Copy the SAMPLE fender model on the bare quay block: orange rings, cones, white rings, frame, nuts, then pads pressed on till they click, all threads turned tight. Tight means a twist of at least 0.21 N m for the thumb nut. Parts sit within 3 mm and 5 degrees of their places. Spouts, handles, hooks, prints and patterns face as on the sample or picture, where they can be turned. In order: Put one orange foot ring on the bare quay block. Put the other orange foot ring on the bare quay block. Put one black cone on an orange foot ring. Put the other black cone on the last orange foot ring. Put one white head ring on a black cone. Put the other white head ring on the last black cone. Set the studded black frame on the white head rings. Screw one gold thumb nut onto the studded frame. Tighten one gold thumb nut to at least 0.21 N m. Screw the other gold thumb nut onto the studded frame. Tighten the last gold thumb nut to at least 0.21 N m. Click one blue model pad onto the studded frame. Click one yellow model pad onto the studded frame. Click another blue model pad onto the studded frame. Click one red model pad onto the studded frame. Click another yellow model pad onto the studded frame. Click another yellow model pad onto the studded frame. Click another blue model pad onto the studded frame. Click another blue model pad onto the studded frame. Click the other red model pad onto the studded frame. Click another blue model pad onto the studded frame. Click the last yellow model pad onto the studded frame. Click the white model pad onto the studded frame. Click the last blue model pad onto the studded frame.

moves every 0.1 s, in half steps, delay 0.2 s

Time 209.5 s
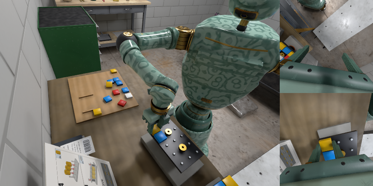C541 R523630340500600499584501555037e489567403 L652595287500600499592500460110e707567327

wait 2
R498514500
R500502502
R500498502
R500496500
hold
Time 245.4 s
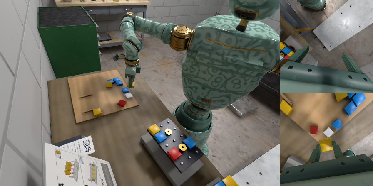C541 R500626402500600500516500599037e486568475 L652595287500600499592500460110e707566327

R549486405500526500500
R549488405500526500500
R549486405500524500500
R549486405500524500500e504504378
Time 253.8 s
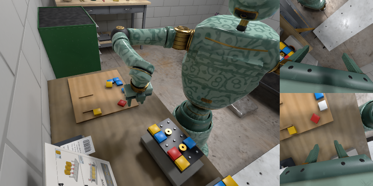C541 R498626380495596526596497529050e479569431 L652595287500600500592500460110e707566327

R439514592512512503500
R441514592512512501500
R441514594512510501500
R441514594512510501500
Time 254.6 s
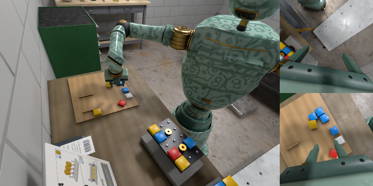C541 R473633419499591542599495512050e482572465 L652595287500600500592500460110e707566327

R451522577506506501500
R459526562504504502500
R473526539
R485522522
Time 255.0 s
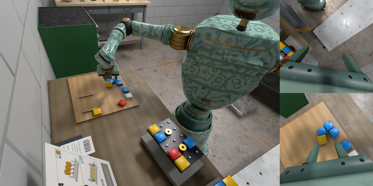C541 R463638434501589546600496507050e485572474 L652595287500600499592500460110e707566327

R495512509500500500500
hold
hold
R500500500
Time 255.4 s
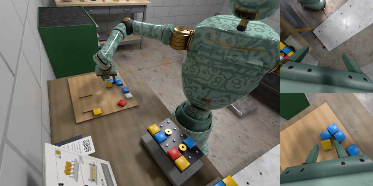C541 R462640436501589546600496507050e486572475 L652595287500600499592500460110e707566327

R500500500
R500506500
R498518500
R498530500
R498536500
R498536500
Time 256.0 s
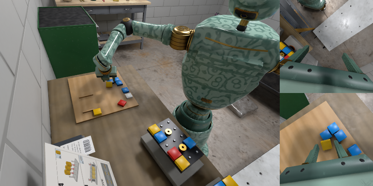C541 R461645436501589546600495507050e485573474 L652595287500600499592500460110e707566327

R500530500
R502520500
hold
hold
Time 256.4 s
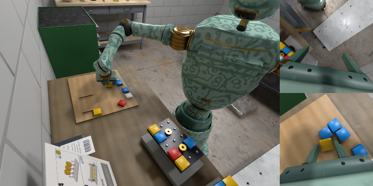C541 R461650436501589546600495507050e484573472 L652595287500600499592500460110e707566327

hold
R500498500500500500460
R500498500500500500460
R500500500500500500461
hold
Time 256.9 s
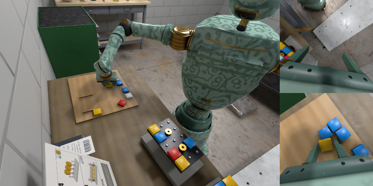C541 R461650436501589546600495507037e484573472 L652595287500600499592500460110e707566327

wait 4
R500500500
hold
hold
R500486500
R502468498
R507446495
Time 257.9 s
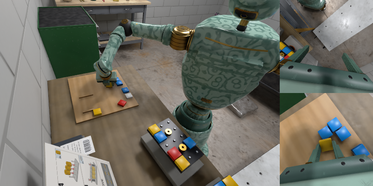C541 R461649436500589546600496508037e484573472 L652595287500600500592500460110e707566327

R514430487
R532432463498498500500
R551444439496494500500
R565458427494492499500
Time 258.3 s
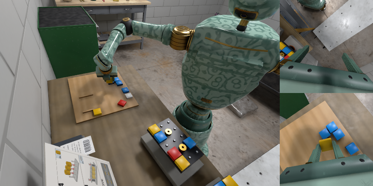C541 R466635430500589545600496509037e485572474 L652595287500600499592500460110e707566327

R569468421492490499500
R570478419490490499500
R570482417490490499500
R572486416490490497500e482492431
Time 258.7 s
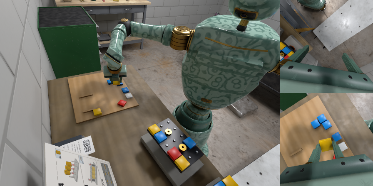C541 R480629413496592539599497516037e482572464 L652595287500600499592500460110e707566327

R572486416488490497500e488492426
R570486417488490499500e490490424
R574488420488488497500e495492417
R572488418490488497500
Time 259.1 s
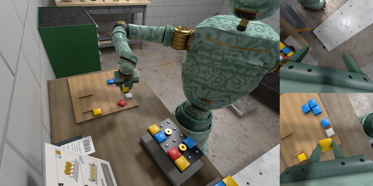C541 R495627395495595532597497524037e479571448 L652595287500600499592500460110e707566327

R572486416490490497500
R572486416488490497500
R572486416488490497500
R572488418488490497500
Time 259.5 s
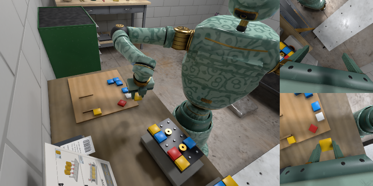C541 R510624376494597524595498532037e480569429 L652595287500600499592500460110e707566327

R572488418488490497500
R572488416488490497500
R572486416488488497500
R574486416489488495500e545506419
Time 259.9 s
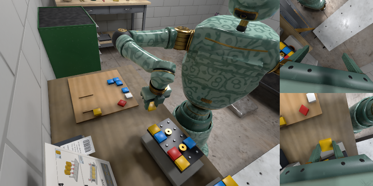C541 R526621358494598517592498539037e486567410 L652595287500600499592500460110e707567327

R574486416489490495500
R572488418488490497500
R572488418488488497500
R572488416489488495500
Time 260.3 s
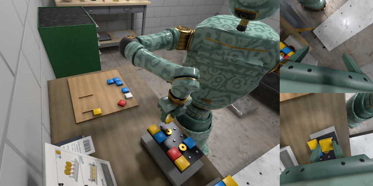C541 R541618341496599509588499547037e497568393 L652595287500600499592500460110e707566327

R572490416489490495500
R572496416491492495500e573516440
R572502420490492497500e579522445
R560516430492494497500e571524456
